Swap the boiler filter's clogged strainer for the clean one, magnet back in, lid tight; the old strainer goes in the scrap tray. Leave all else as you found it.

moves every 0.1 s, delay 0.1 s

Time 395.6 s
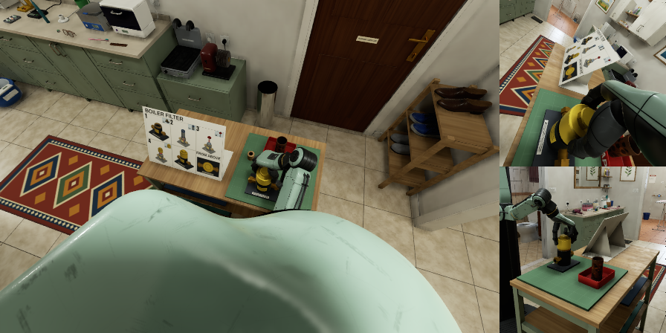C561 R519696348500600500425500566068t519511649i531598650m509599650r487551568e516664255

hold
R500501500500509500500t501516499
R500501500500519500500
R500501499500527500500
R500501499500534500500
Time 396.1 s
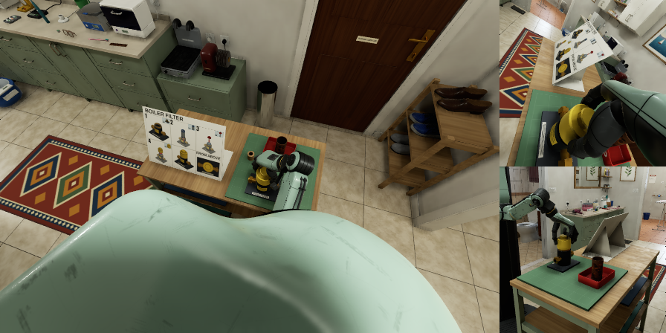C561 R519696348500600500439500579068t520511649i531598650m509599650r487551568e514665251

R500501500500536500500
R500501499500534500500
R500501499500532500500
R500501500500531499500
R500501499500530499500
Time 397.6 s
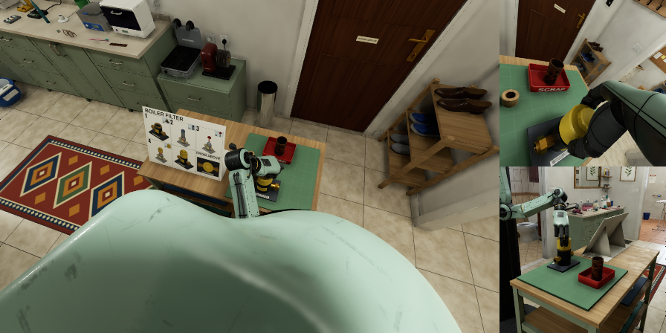C561 R519697347500600501595500531068t519511649i531598650m508599650r487551568e508665251

R499501501499519500500t500499500i500501500m500501500
hold
Rt501499500i500501500
R500500499t501499500i500501500m500501500
Rt500495500i500505500m500504500
R500500500500499500500t500494500i500508500m500508500r500498505
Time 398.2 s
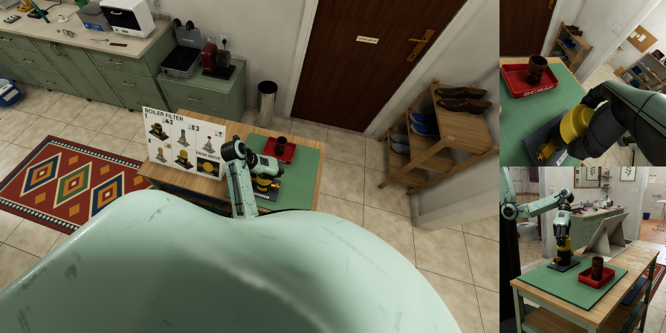C561 R519697347500600500600500509072t519509649i532600650m509601650r487551568e506663259

R500500500500491500500t500496500i499506500m500506500r500499506
R500500500500482500500r500500508
R500500499500473500500r500499507
R501499499501466500500
R501499499501464500500m500499500r500499503
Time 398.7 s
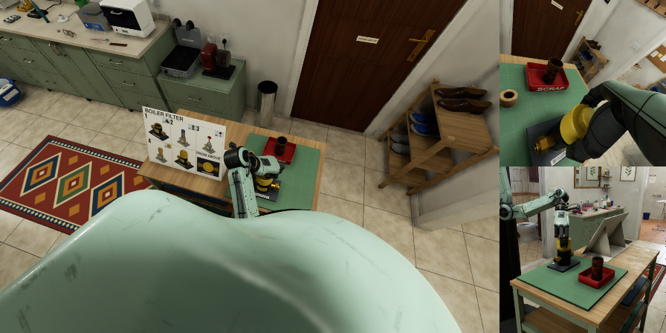C561 R519697347500600499591501541084t519504649i531607650m509608650r487549577e508665252

R500500499501464500500
R500500500501466500500r500500501
R500499500501468501500
R500499500501469501500
R500500500501470500500
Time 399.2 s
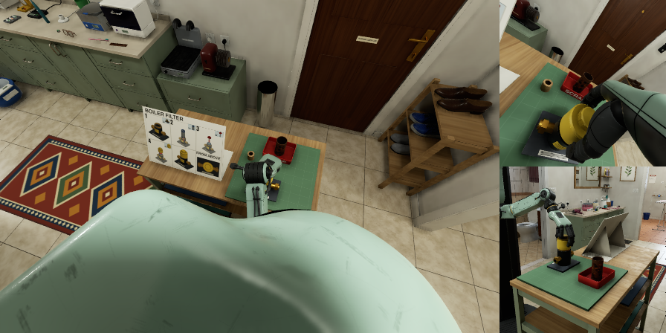C561 R519697347500600499547501588084t519504649i531607650m509608650r487549579e510665237

R500500500501471500500
R500499500500471500500
R501499500500471500500
R501500500500471501500
R500500500500470501500
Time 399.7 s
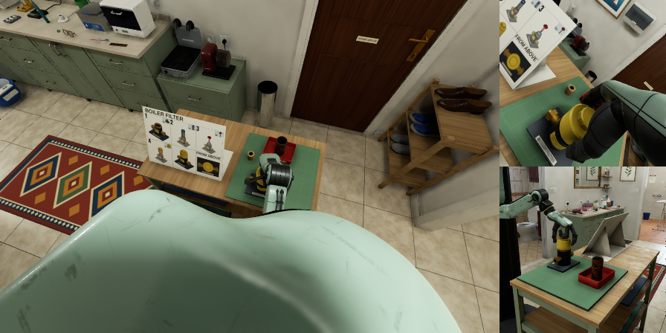C561 R519696347500600500491500600084t519504649i531607650m509607650r487549579e509665237

R500500500500467500500
R501500501500465500500
R501500501499464501500
R500500500499464501500
R500500500499464500500
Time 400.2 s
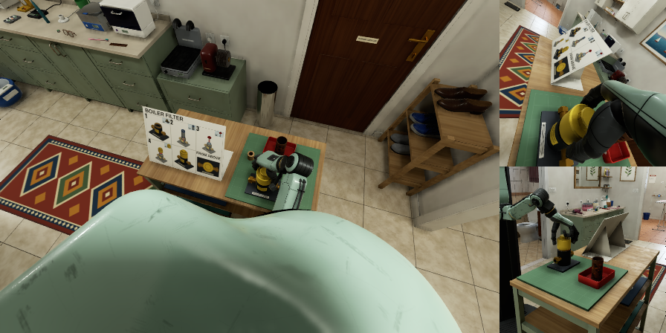C561 R519696347500600501432500574084t519504649i531607650m509607650r487549579e513665249

R500500500499464500500
R500499500499467500500t500503500i500497500m500496500
R500499500499474500500t500507500i500494500m500495500
R500500500499484500500t500510500i500491500m500495500
R500500499499493500500t500504500i500496500m500495500
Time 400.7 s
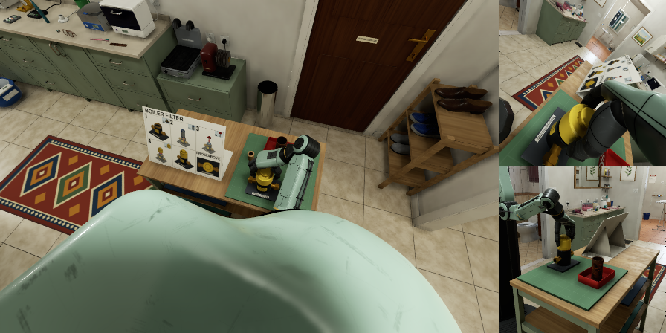C561 R519696347500600501404500526078t519507649i531605650m509604650r487549579e520661266

R500500499499503500500t500499500i500496500m500495500
R500500500499513500500t501512500i500495500m500495499r500500499
R500500499500523500500t502527497i499488499m499489498r500500496
R500500499500531500500t503538493i499483498m499484496
R500500500500535500500t503534494i499484498m499485497r500500496
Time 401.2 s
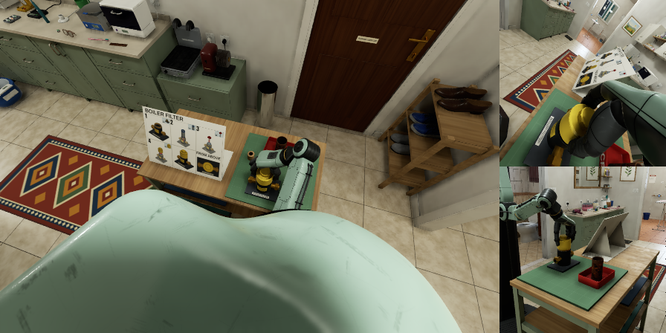C561 R519696347500600500410500545068t519513649i531599650m508600650r487549577e519662263

R500500500500536500500t503531495i499483498m500484497r500500497
R499500500501536500500t502526497i498486499m500487498r500500497
R500500500501536499500t501521497i499489499m500489498r500501497
R500500500500536499500t501517498i499491499m500492499r500501497
R500500500501534500500t501513499i499493500m500493499r500501497
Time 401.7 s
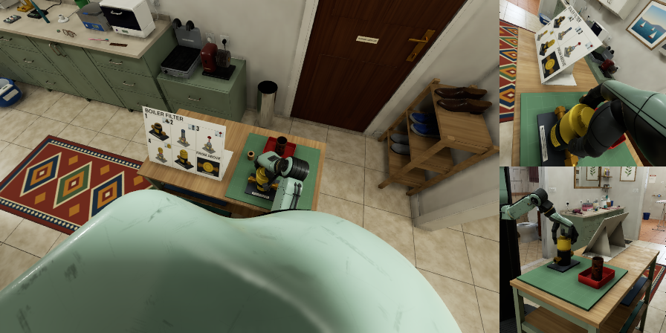C561 R519696347500600499453500589068t519513649i531599650m509600650r487549572e512665245

R500499500501531500500t501512500i499494500m499494500r500501497
R500499499500530499500t501512500
R500500500500530499500t501513499i499493499r500501498
R500500500500529500500t501518498i499490499m500491498
R500500500500529500500t501521498i499489499m500490498
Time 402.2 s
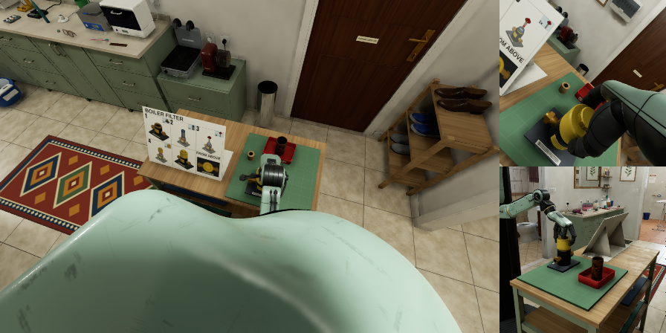C561 R519697347500600500519500598069t520512649i531600650m508600650r487551568e510665235

R500500500500529500500t501520498
R500499500500530500500t501519498i499490499
R500499500500531499500t501518499i499491500m500492499r499501500
R500500500500533499500t501517499
R501500500500535500500t501516499
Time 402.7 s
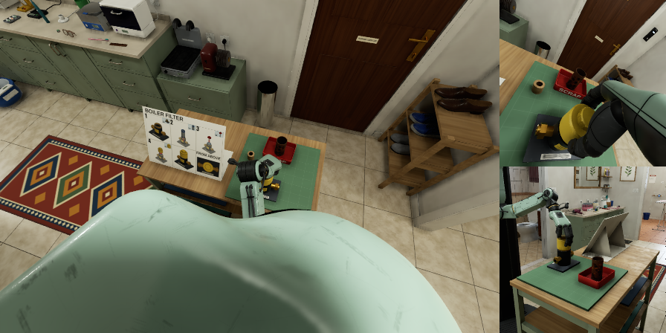C561 R519697347500600500566500576068t520512649i531599650m508600650r486551567e510665239

R501500500499536500500
R501500500499536500500t500513499i499493499m500494499
R500500500499530500500t500505500i500498500m500498500
R500499500499522500500t500501500i500501500m500501500
R501499500499513500500t500499500i500501500m500501500
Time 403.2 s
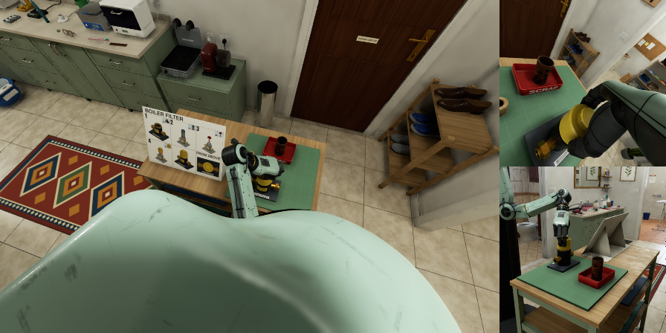C561 R519697347500600500599500516070t519511649i531600650m509600650r486552567e507664255

Ri500501500m500501500
Ri500501500m500501500
R500500499t501498500i500503500m500503500
Rt500494500i500506500m500506500r500499503
R500500500500494500500t500494500i500506500r500499506
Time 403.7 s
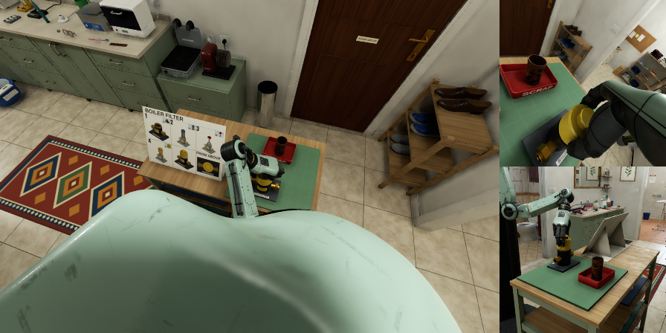C561 R519696347500600500600500509075t520508649i531602650m509603650r486552568e506663259

R500500500500485500500t500497500r500499506
R500500500500476501500i499502500r501499506
R500500499501468501500r501499505
R500500499501464500500r501498505
R500500499501464500500
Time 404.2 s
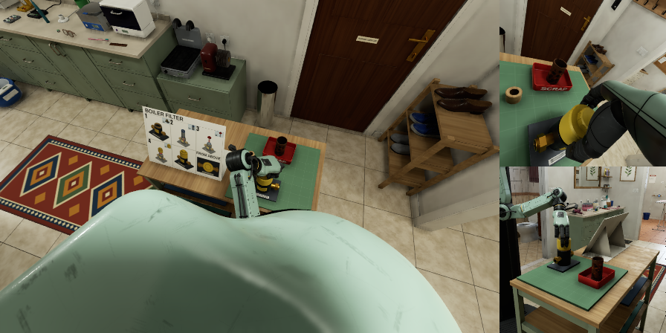C561 R519697347499600499591501542084t520504649i531608650m509607650r487550576e508665250

R500500500501465500500r500499502
R500500500501467500500
R500500500501468500500
R500499500501470501500
R500499500501471501500
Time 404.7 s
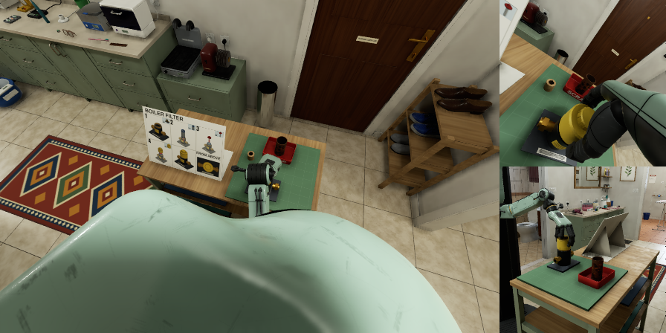C561 R519697347500600499540501591084t520504649i530608650m509607650r487548580e510665236

R500500501501471500500
R500500500500471500500
R500500500500471501500
R500500501500470501500
R501500500500468500500
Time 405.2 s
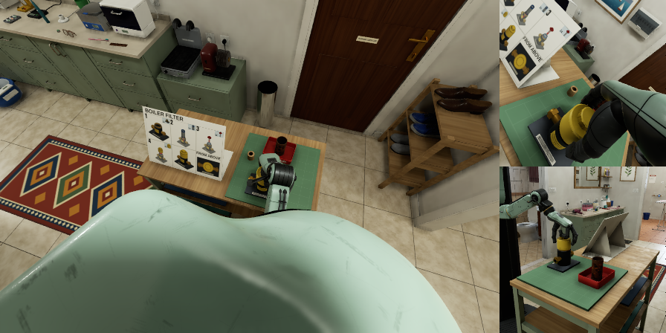C561 R519697347500600500491500600084t520504649i530608650m509607650r487548580e509665237

R501500500500466500500
R500500500500465501500
R500500500499464501500
R500500500499464500500
R500500501499463500500
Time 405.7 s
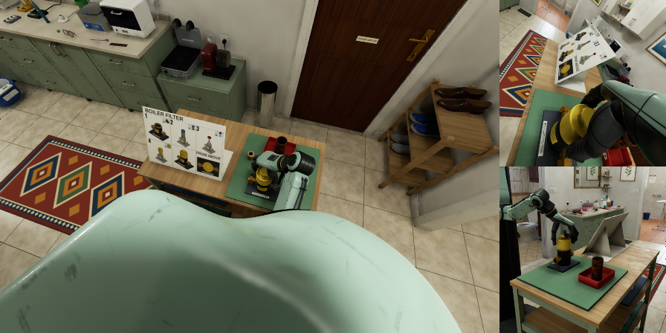C561 R519697347500600501427500568084t520504649i530608650m509607650r487548580e514665251

R500500500499465500500t500502500i500499500m500498500
R500500500499472500500t500505500i500496500m500495500
R500500500499479500500t500508500i500492500
R500500500499489500500t500504500i500491500m500495500
R500500500499499500500t500504500i500496500m500495500
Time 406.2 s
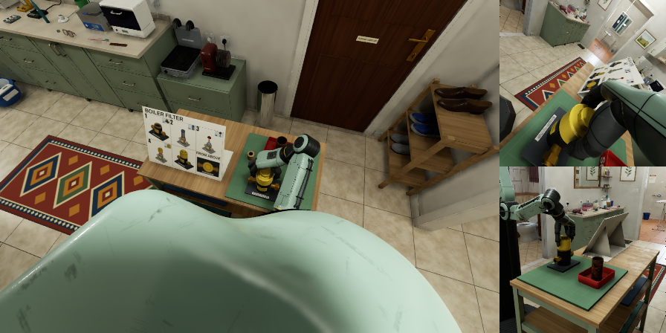C561 R519697347500600501402500521073t520510649i530602650m509603650r487548580e520661267

R500500499499509500500t500501500i500501500m500499500
R500500499499519500500t500515499i500494500m499494499r500500498
R500500499500528500500t502529496i499487499m499487497r500500496
R500500500500534500500t503537494i499482498m499483496
R500500500500536500500t503532495i499484498m500485497r500500496
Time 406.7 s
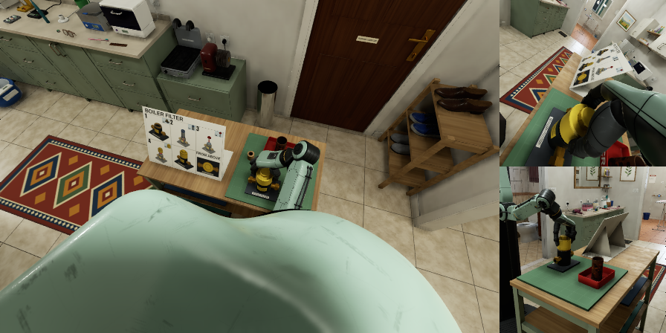C561 R519697347500600499414500551068t519513649i531600650m508600650r487548577e518663261

R499500500501537499500t502530495i499484498m500484497r500500497
R500499500501537499500t502526497i499487499m500487498r500500497
R500499500501536500500t502522497i499489499m500489498r500501497
R500499500501534500500t502518499i499491500m500490499r500501497
R500499500501532499500t502515499i499493500m500492499r500501497
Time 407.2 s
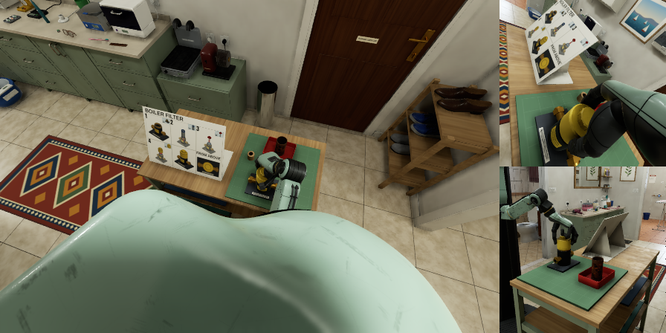C561 R519697347499600499467500595068t519512649i531599650m509600650r487549572e511665243

R500499500500531499500t501513499m499493499r500501497
R500499500500530500500t501514499
R500500500501529500500t501515499i499492499m500492499r499501498
R500499500501528499500
R500499500500529499500t501517499r500501499
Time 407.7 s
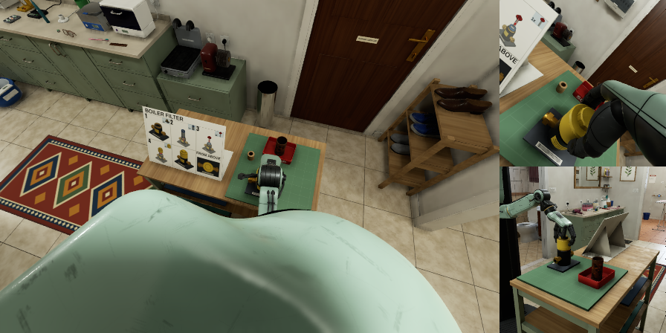C561 R519697347499600500525500597069t520512649i531600650m508600650r486551568e510665235

R500499500500530500500
R500499500500531500500
R500499500500532500500
R500499500500534500500
R501499500500536500500
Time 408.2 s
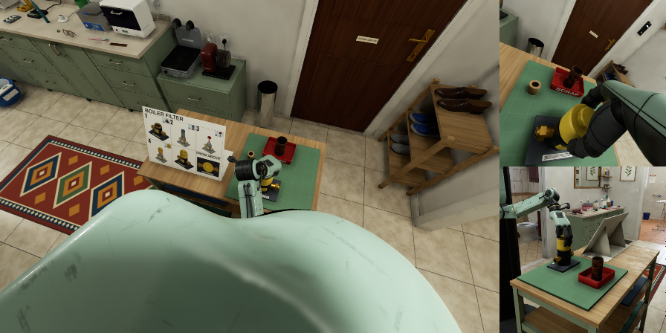C561 R519697347500600500571500570069t520512649i531600650m509600650r487551567e510665241

R501500500499537500500
R500499500499533500500t500508500i499496500m500496500
R500499500499525500500t500501500i500501500m500501500
R501499500499516500500t500499500
R501500500499507500500i500501500m500501500
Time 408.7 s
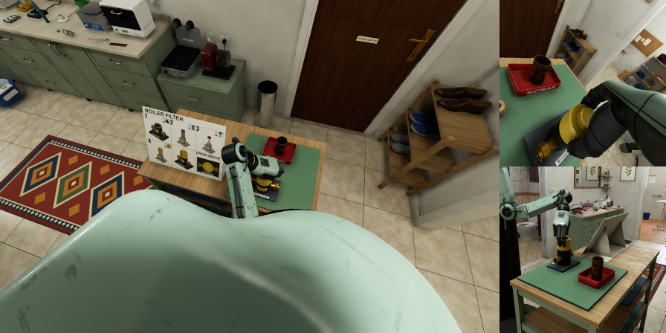C561 R519697347500600500599500512071t520510649i531600650m509601650r487551567e507664257

R500500500t501500500i500501500m500501500
Rt501500500i500502500m500502500
R500500500500500500500t501496500i500505500m500505500r500500501
Rt500493500i500506500m500506500r500498506
Rt499495500r500497508
R500500499500495500500t499498500r500497508
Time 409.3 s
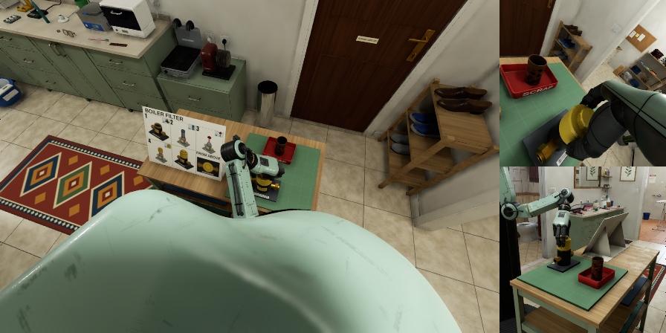C561 R519697347500600500600500508080t520506649i531605650m509606650r487551569e506663259

R500500499500487500500r500499506
R500500500500478500500t500501500r500500504
R501500500500470500500m499500500
R501500499500465500500
R500500499501463500500r500500501
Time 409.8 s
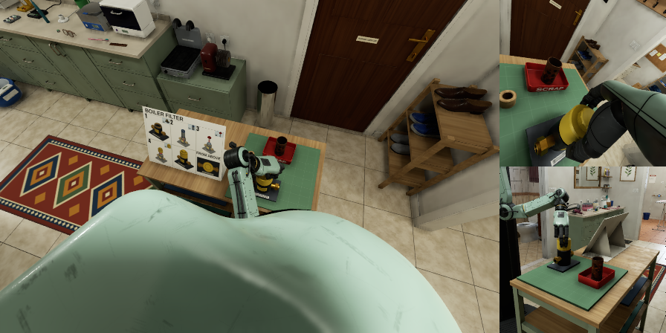C561 R519697347500600499592500539084t520504649i531607650m509608650r487548579e508665251

R500500500501464501500
R500500500501467501500
R500500500501469500500
R500500500501470500500
R500500500501470501500
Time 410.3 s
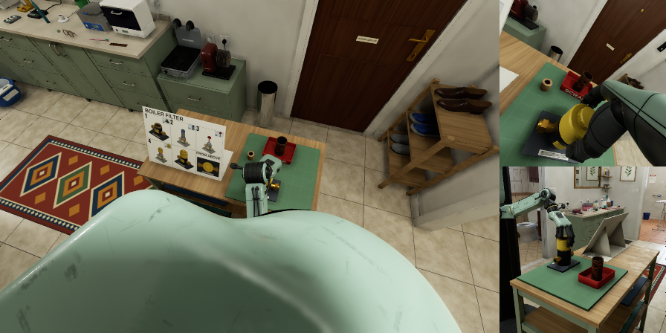C561 R519697347500600499553501585084t520504649i531607650m508608650r487548580e510665237

R500500500501471501500
R500500500501471500500
R500500500500471500500
R500500500500470500500
R501500500500469501500
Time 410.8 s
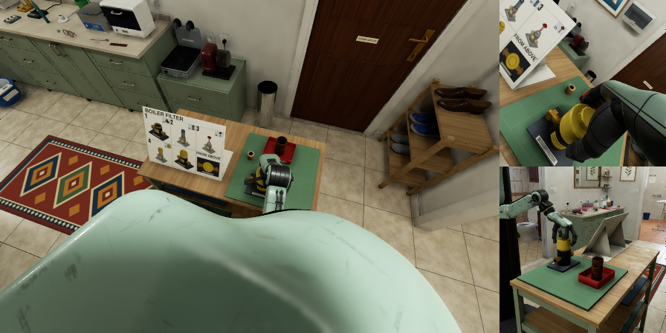C561 R519697347500600500498500600084t520504649i531607650m508608650r487548580e509665237

R501500500500467501500
R500500501500465500500
R500500501499464500500
R500500500499464500500
R501500500499463500500
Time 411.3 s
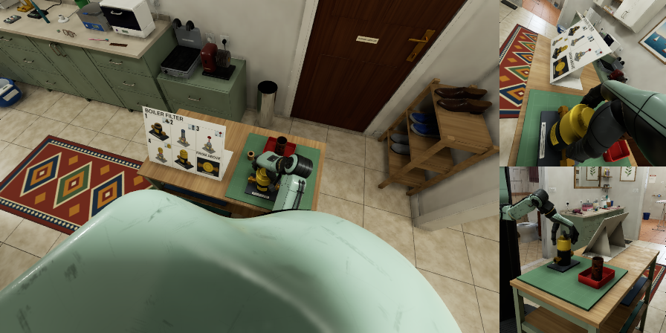C561 R519697347500600501433500575084t520504649i531607650m508608650r487548580e514665250

R500500500499464500500t500501500i500498500m500499500
R500500500499470500500t500504500i500495500m500495500
R500500500499478500500t500508500i500495500
R500500500499488500500t500504500i500495500m500495500
Rt500504500i500495500m500495500
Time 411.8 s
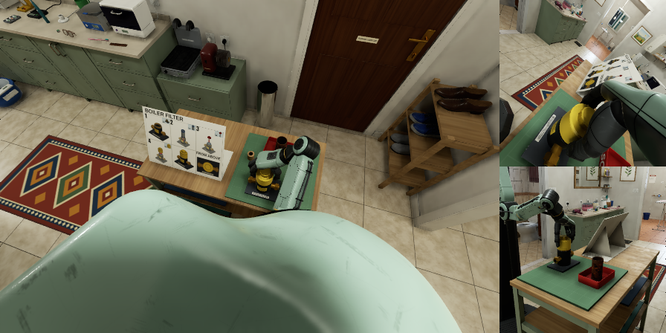C561 R519697347500600501403500524076t520508649i531603650m508604650r487548580e520661266

R500500499499507500500t500504500m500495500
R500500500499517500500t500503500i500498500m500498499
R500500499500526500500t501517499i499491500m500492498r500500498
R500500499500533500500t502531496i498485499m500486497r500500496
R500500499500536500500t503533495i498484499m500485497
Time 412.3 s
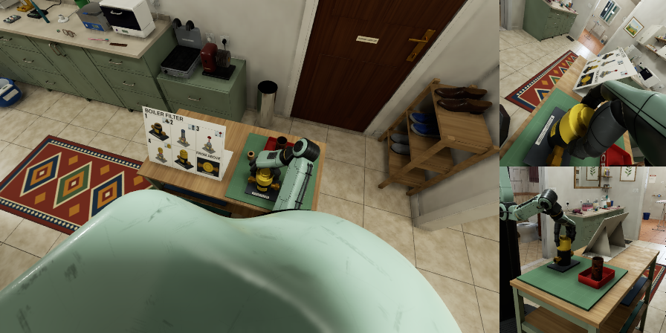C561 R519697347500600500410500543069t519511649i531600650m508600650r487548579e518663261

R500500500501537500500t503531495i498483498m500484497r500500496
R500500500501537500500t503527497i499485499m500486498r500500497
R500499500500536500500t502523497i499487499m500488498r500500497
R500499500500535499500t502520498i499489499m500490498r500501497
R500500499501533499500t502517498i499490499m500491498r500501497
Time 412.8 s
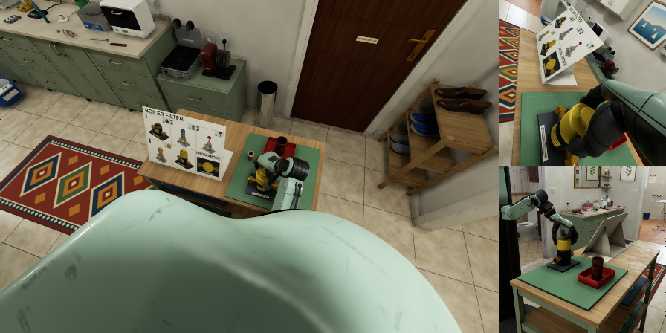C561 R519697347499600499458501591068t519513649i531599650m508599650r487548573e511665244

R500499499501531499500t502515499i499491499m500492499r500501497
R500499500500530499500t502514499m500493499r500501497
R500499500500529500500
R500499500501529500500t501514499i499492500r500501498
R500499500501529499500r500502499
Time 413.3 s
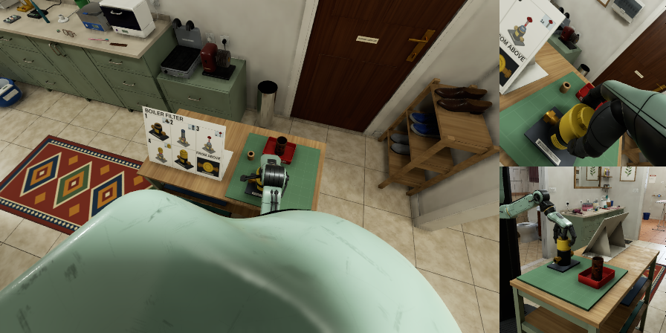C561 R519697347499600499517501598068t520512649i531600650m508599650r487550569e509665235

R499499500500530499500
R500499500500531500500
R500499500500532500500
R500499500499534500500t501516499i499491499m500492499
R500499500499536500500
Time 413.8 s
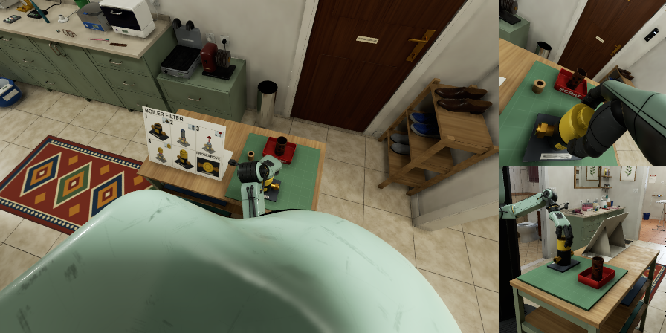C561 R519698347500600501569500572068t520512649i531600650m508599650r487552568e510665240

R500500500500536500500
R500499500499533500500t500509500i499495500m500496500
R500499500499527500500t500502500i500499500m500499500
R500499501499519500500t500499500i500501500m500501500
R500499500499509500500i500501500
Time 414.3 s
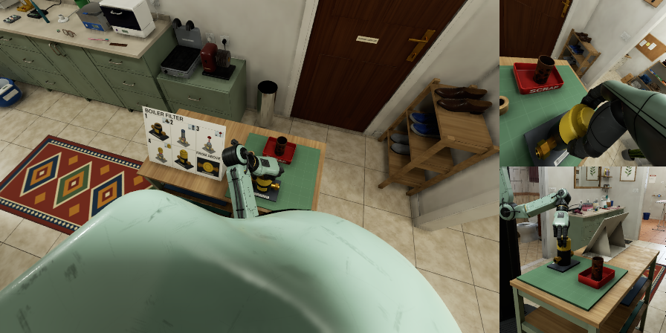C561 R519698347500600501599500517070t520511649i531600650m508599650r487552568e507664256

Rt501500500i500501500m500501500
Rt501500500i500502500m500501500
Rt501497500i500504500m500505500
R500500500500497500500t500493500i500506500m500507500r500498505
R500501500500490500500t500494500r500499506
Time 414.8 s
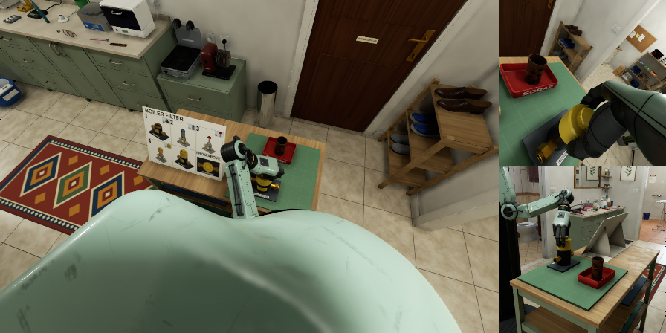C561 R519697347500600500600500509074t520509649i531603650m508602650r487552568e506663259

R500501500500481500500t499498500i499503500r500499506
R500499500500472500500r500499506
R501499499500466500500r500498505
R500500499501463501500r500498504
R500500499501464501500
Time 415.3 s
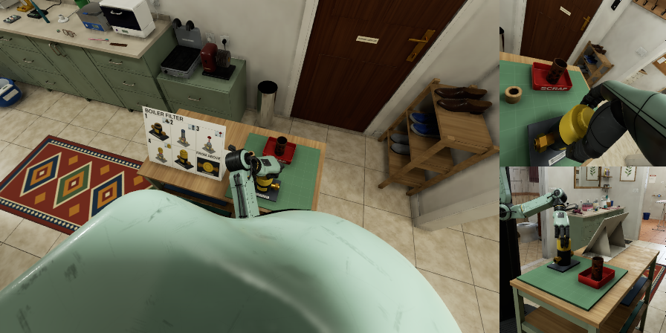C561 R519697347500600499591500542084t520504649i531607650m508608650r487550576e509665248

R500500500501466500500r500500501
R500500500501468500500r500500501
R500500500501469500500
R500500500501470501500
R500500500501471501500
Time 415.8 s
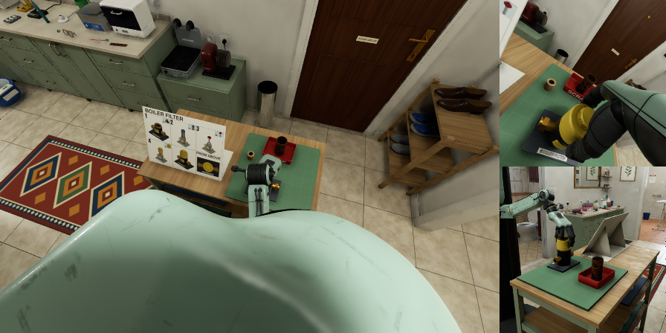C561 R519697347500600499540501591084t519504649i530608650m508608650r487548580e510665236

R500500500501471500500
R500500500500471500500
R501500500500470501500
R501500500500469501500
R500500500500468500500
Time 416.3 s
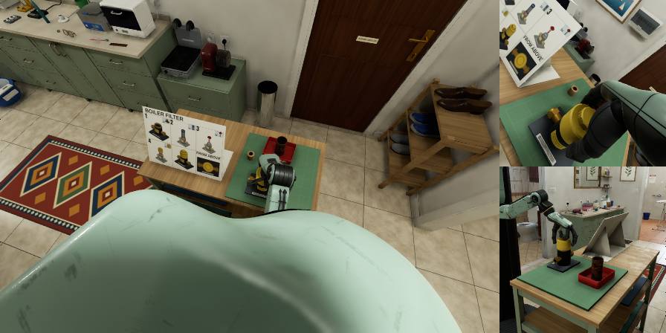C561 R519698347500600500490500600084t519504649i530608650m508608650r487548580e509665238

R500500500500466500500
R500500500499464500500
R501500501499464500500
R501500501499464501500
R500500500499463501500
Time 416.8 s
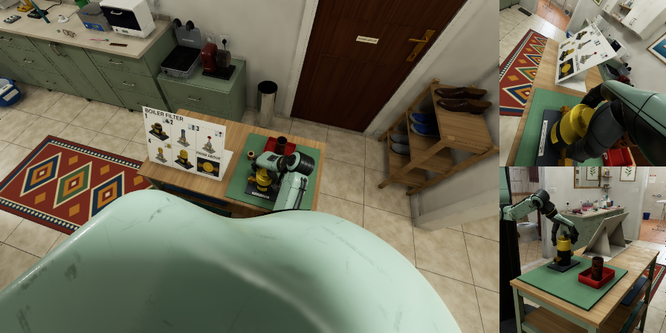C561 R519697347501600501431500573084t519504649i530608650m508608650r487548580e515664253

R500499500499468500500t500503500i500496500m500496500
R500499500499475500500t500507500i500493500m500493500
R499500500499484500500t500510500i500495500m500495500
Rt500504500i500495500m500495500
R500500499499504500500t500499500i501500500m500499500
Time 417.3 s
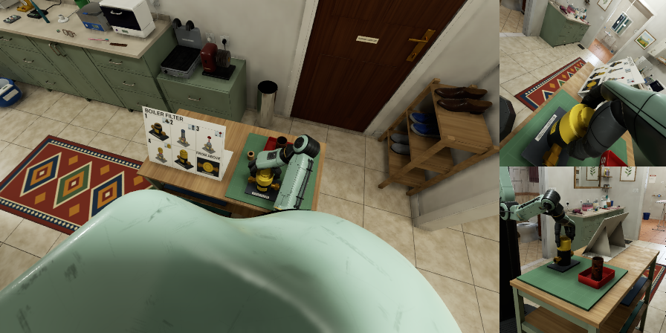C561 R519697347500600501402499521073t520510649i530602650m508602650r487548580e520661267

R500500499499514500500t501513500i500493500m500493499r500500498
R500500499500524500500t502528497i499487499m500487497r500500496
R500500500500531500500t503538493i498482498m500483496
R500500500500536500500t503534494i498484498r500500496
R500500500500537500500t503532495i498483498m500484497r500500497
